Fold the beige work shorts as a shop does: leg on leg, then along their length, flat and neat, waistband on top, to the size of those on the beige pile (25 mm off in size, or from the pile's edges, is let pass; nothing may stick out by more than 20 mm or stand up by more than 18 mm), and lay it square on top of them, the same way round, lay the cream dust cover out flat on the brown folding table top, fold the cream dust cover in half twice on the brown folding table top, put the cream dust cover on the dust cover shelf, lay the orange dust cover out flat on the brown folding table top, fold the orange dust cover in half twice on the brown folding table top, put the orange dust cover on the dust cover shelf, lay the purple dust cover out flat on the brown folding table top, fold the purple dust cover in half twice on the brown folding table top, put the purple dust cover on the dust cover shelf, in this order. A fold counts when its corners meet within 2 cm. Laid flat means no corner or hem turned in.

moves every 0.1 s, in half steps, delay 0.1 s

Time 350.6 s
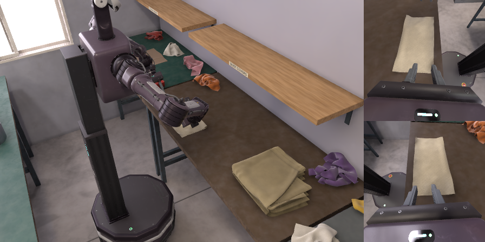C536 R490774620474572564587489547036e481684517 L452774693537572441410511457036e366679749

hold
R500500500
hold
R498500499 L498500499
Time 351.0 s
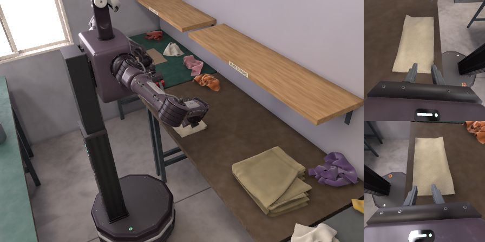C536 R490774620474572564587489547036e481684517 L452774693537572441410511457036e367679749

R500502500 L498500499
hold
hold
hold
B499501497
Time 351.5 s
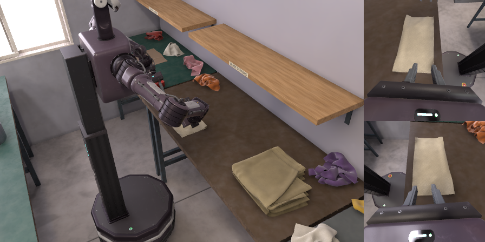C536 R490775621474572565587489547036e481684517 L452774693537572441410511457036e367679749

B498506487
B496512472
B493518458
B491522447
